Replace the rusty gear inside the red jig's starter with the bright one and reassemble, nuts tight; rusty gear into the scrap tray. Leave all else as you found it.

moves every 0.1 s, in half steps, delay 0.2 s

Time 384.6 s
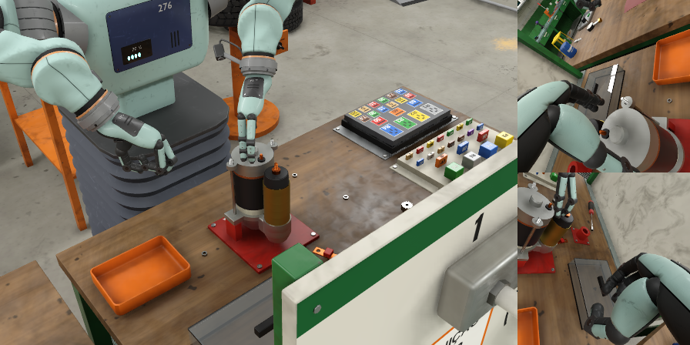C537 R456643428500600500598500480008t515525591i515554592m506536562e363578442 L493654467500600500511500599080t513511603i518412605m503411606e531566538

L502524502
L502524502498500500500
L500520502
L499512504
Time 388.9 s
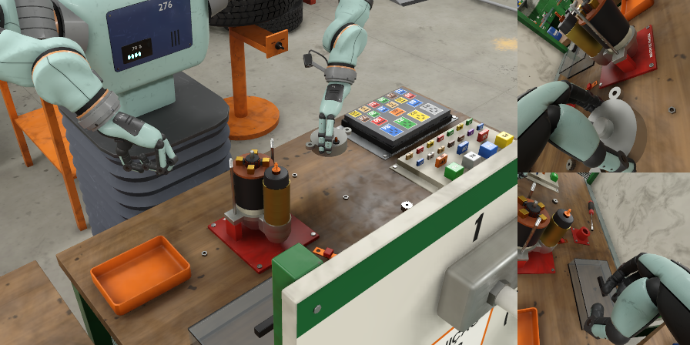C537 R456643428500600500598500480008t515525591i515554592m506536562e363578442 L534685510499600500526501596070t512501605i518417606m503418605e556596588

L513548515
L503532507
L500516502500500498500
L500504502
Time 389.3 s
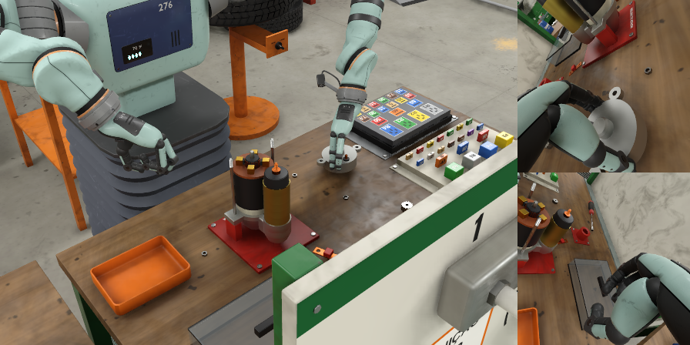C537 R456643428500600500598500480008t515525591i515554592m506536562e363578442 L539698515499600500528501596070t512501605i518417606m503418605e557602587

L498498502
hold
hold
hold
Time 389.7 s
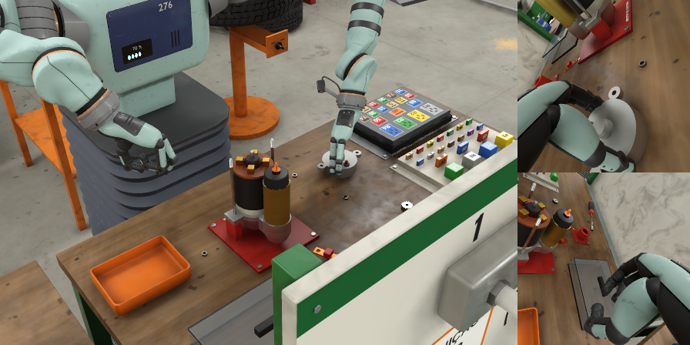C537 R456643428500600500598500480008t515525591i515554592m506536562e363578442 L539700515500600500528500596070t512501605i518417606m503418605e558604587

Rt500498503i500503504m499500504
Rt500488511i500514512m499503518
Rt500478514i500527513m498521536
Rt500471510i502528508m498547538
Rt499476504i504521501m499546526
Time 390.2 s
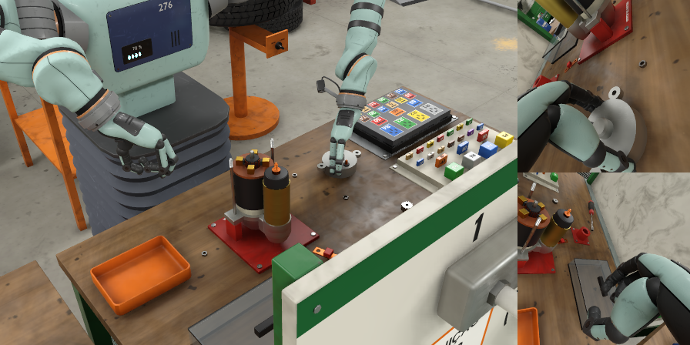C537 R456643428500600500598500480026t515515600i514568604m505538580e363578442 L539700515500600500528500596070t512501605i518417606m503418605e558604587

Rt498485499m500536509
Rt498493498m500517500
Rt499497499
L498498502t500480500i499511502m501509500
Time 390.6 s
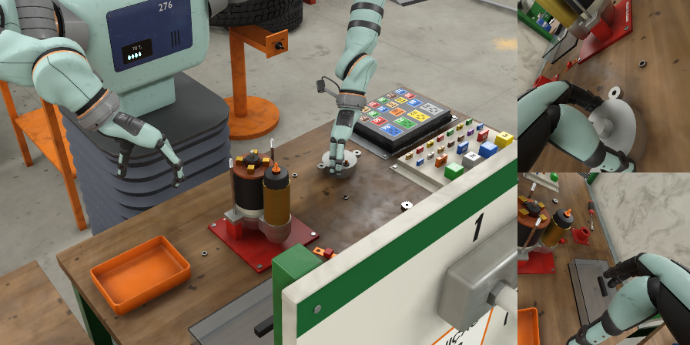C537 R456643428500600500598500480081t513491604i518588604m503586606e363578442 L539700515500600500528500596070t512501605i518417606m503418605e558604587

Lt500493501i500504501m500503500
Lt500501500i500499500m500499500
Lt500501500i500499500
Lt500501500i500499499m500498500
Lt500501500i500499500m500497500
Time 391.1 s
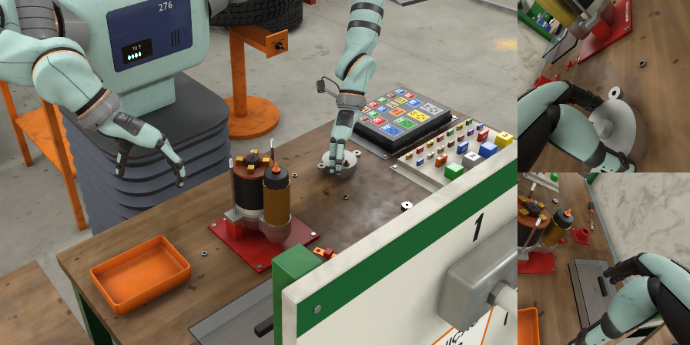C537 R456643428500600500598500480081t513489603i518589604m503589605e363578442 L539700515500600500528500596075t512504605i518415606m503417605e558604587

Lt500505499m500494500
Lt501506499i500497499
Li500497499
hold
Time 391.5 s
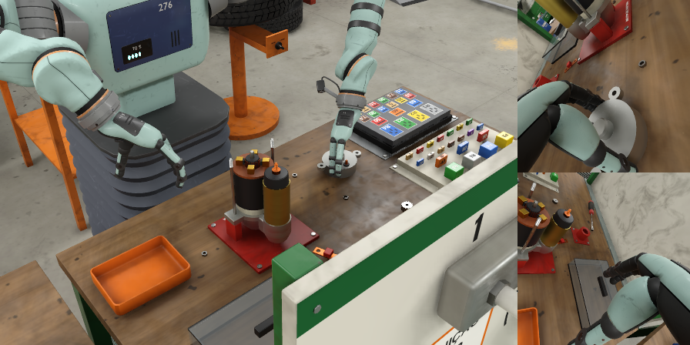C537 R456643428500600500598500480081t513489603i518589604m503589605e363578442 L539700515500600500528500596080t512507604i518414605m503412605e558604587

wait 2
R499498504t500507501i500497501m500496500 Li500499500
R508498512i500495501m500494500 L498494502
R518500522500498500500 L498488502
R535504539t500504501i500499501m500499501 L500474502
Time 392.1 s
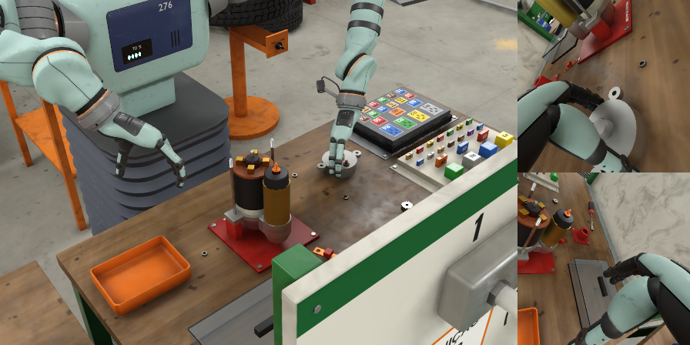C537 R456643429500600500598500480081t513492604i518587605m503587605e364578441 L539700515500600500528500596080t513510603i518411604m503411605e558604587

R552506557500496500500t499500500i500499499m500499500 L500462500
R564508569i500499500 L499448496500498500500e491470513
R571510577500496500500t500499500 L498434491500496500500e489478526
R575510579500494498500 L499420484500494500500e488476530
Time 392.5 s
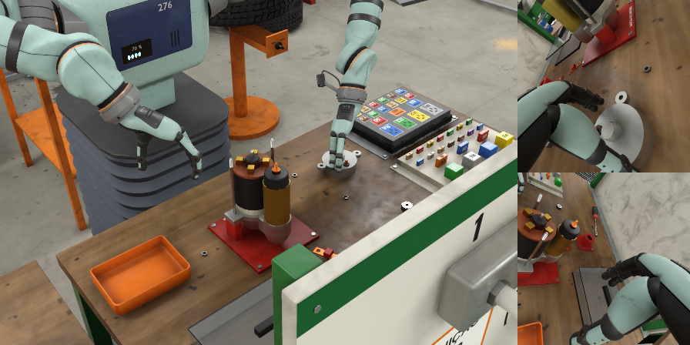C537 R465644438500600500598500482074t513497605i518583605m503584605e376573440 L539694515500600500528500596080t513510603i518411604m503410605e556598589

R573510579500494498500 L497410473500490500500e488472518
R571512577500494498500 L497402465500486500500e488466508
R566518572 L498398459500484500500e488462498
R554526557500496498500 L498396457500482500500
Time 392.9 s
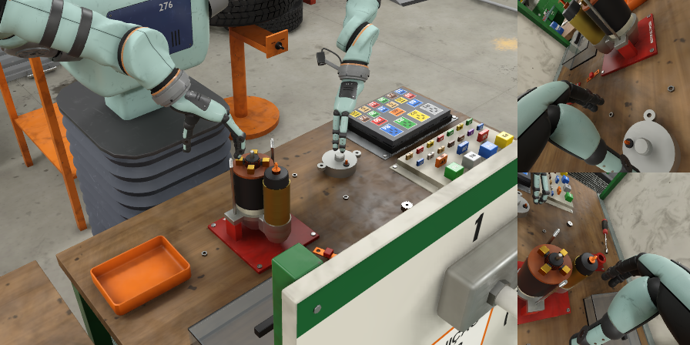C537 R482647455500600500599500486075t513496605i518583605m503583605e398568441 L539676510500600500522500598080t513510603i518411604m503410605e553591593

R541530542 L498398457500484500500
R522528525500498498500 L497404461500484500500
R508522512 L497414465500486500500
R499512504 L495436475500490500500
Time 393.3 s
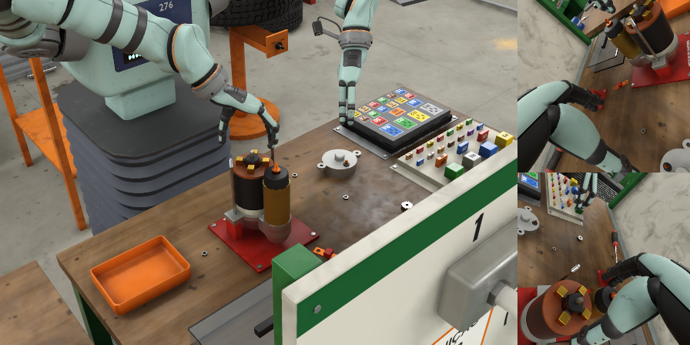C537 R493654466500600500599500489075t513496605i518583605m503583605e413571442 L540654501500600500509500600080t513510603i518411604m503410605e551584592

L497460485500494500500
L497480493
hold
hold
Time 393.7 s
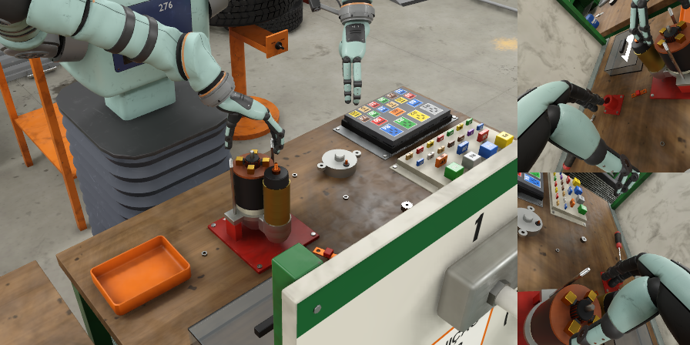C537 R494656467500600500599500489075t513496605i518583605m503583605e414573442 L539643496500600500502500600080t513510603i518411604m503410605e550581590

hold
hold
hold
R494498499
R494498497
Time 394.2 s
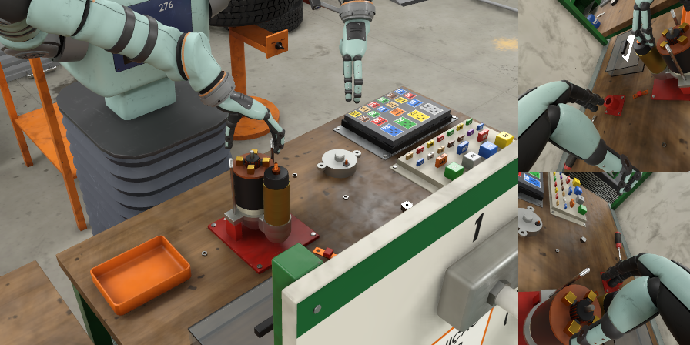C537 R494656467500600500599500489075t513496605i518583605m503583605e414573441 L540643496500600500502500600080t513510603i518411604m503410605e550581590

L496498499
hold
hold
hold
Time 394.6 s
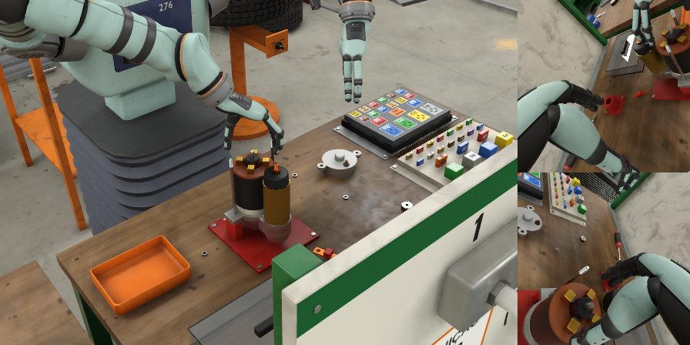C537 R494656467500600500599500489075t513496605i518583605m503583605e413573441 L539643496500600500502500600080t513510603i518411604m503410605e550581589

R498502502
R498508502
R498516502
R498522502
R496522501
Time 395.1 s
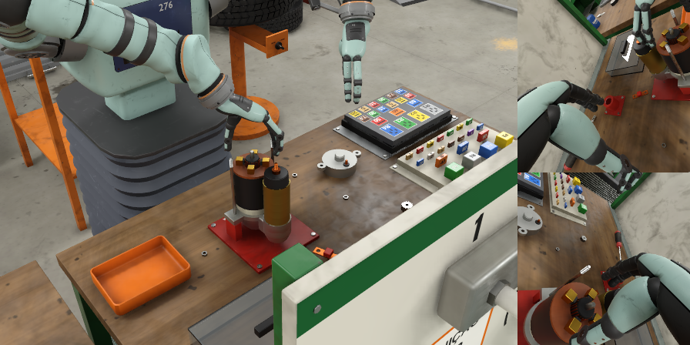C537 R494658467500600500599500489075t513496605i518583605m503583605e414575440 L539643496500600500502500600080t513510603i518411604m503410605e550581589

R496520501
R498514502
R498506500
hold
